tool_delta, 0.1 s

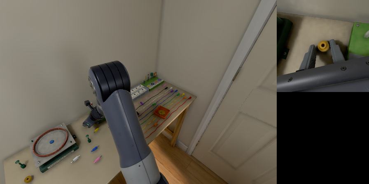R -324 630 491, -64 74 21, 30 -1 95, 33. Base. Camera 1428, 0 62 79, 100 0 0

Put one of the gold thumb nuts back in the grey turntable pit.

R499500500 B500500500
